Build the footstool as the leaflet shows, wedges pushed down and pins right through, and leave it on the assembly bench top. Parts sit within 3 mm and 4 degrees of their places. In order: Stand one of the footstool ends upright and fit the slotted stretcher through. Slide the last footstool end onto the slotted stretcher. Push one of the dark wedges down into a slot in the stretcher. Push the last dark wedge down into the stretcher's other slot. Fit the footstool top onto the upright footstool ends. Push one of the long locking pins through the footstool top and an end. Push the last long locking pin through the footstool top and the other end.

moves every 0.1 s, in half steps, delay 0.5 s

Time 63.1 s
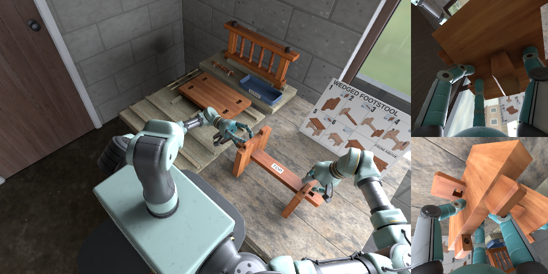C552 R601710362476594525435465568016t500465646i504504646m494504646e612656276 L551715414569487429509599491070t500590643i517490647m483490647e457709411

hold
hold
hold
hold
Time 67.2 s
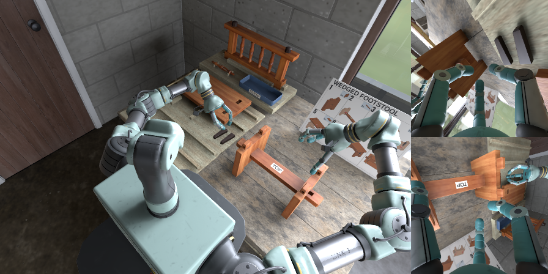C552 R595677384447577535502460591086t500398636i523513647m478513646e608647297 L527720439547574452455567559030t500527646i518489645m482490645e440680429

R497492505 L490538508549506545500
L490536508544504542500
L493524506531504530500
hold
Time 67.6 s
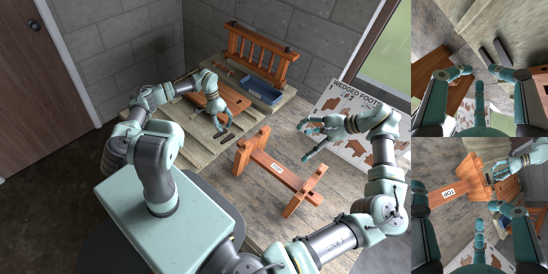C552 R593672392439569538525471592086t500398636i523513647m478513646e605647305 L525726442527592471445540573037t500527647i522487646m478487647e445674431

L498504500
hold
L498498498502500500500
R497498497
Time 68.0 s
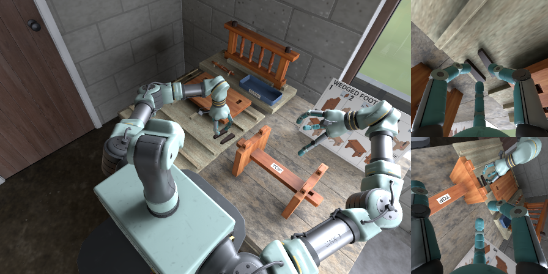C552 R592671394437567539529474592086t500398636i523513647m478513646e604647306 L523732444505600494441508581038t500527647i523487647m477486647e452671432

hold
hold
hold
hold
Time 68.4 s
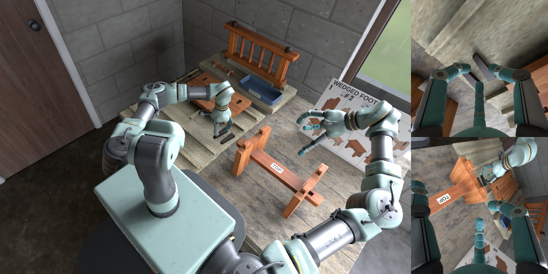C552 R592671394437567539529474592086t500398636i523513647m478513646e604647306 L523733445500600499442501581038t500527647i523487647m476486647e453671432

hold
R499498494
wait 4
R497498497 L501516496
L503534495500498502500
